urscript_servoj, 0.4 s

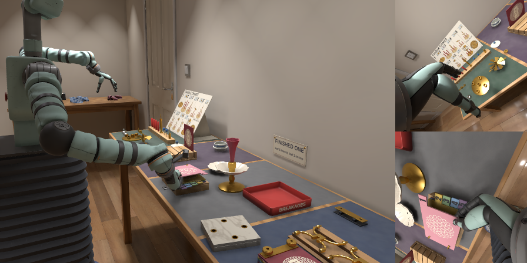R joints -3 65 -9 89 117 -53 122, 433 -423 865, 64 75 -18, -1 -22 -98, 0, tips 13 33 104, 18 42 105, 3 42 105. L joints -67 100 72 123 100 -61 51, 378 413 1105, 0 0 -100, -100 0 0, 81, tips 13 10 103, 18 -89 104, 3 -90 105. Torso joints 297. Base. Camera -22 -1409 1289, 46 86 -23, 88 -47 0
servoj([-0.0499, 1.1282, -0.1620, 1.5538, 2.0394, -0.9302, 2.1246]) # right
rq_move(255) # right
set_thumb([0.013, 0.033, 0.104]) # right
set_index([0.018, 0.042, 0.105]) # right
set_middle([0.003, 0.042, 0.105]) # right
servoj([-1.1714, 1.7440, 1.2528, 2.1468, 1.7404, -1.0560, 0.8883]) # left
rq_move(0) # left
set_thumb([0.013, 0.010, 0.103]) # left
set_index([0.018, -0.089, 0.104]) # left
set_middle([0.003, -0.090, 0.105]) # left
set_torso([0.297])
set_base([0.000, 0.000, 0.0000])

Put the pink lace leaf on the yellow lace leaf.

servoj([-0.0537, 1.1539, -0.1850, 1.5946, 1.9585, -0.8849, 2.1783]) # right
rq_move(254) # right
set_thumb([0.016, 0.064, 0.086]) # right
set_index([0.016, 0.021, 0.093]) # right
set_middle([0.004, 0.031, 0.099]) # right
set_base([0.000, 0.000, -0.0001])
